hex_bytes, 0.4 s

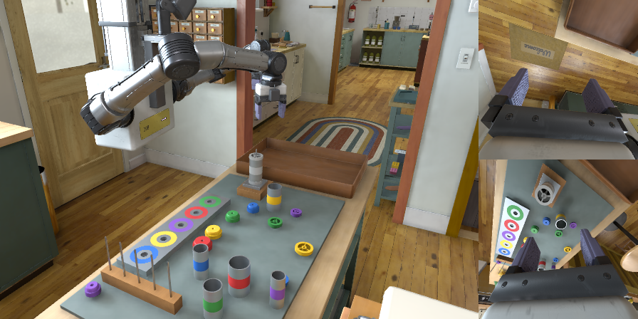R 107 361 1215, 0 100 0, 97 0 23, 71. L 99 378 1756, 0 100 0, -36 0 -93, 94. Base. Camera 1513, 0 40 92, 100 0 0

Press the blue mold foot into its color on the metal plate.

7497729908037FCBAF54F800800800800800800000800800800
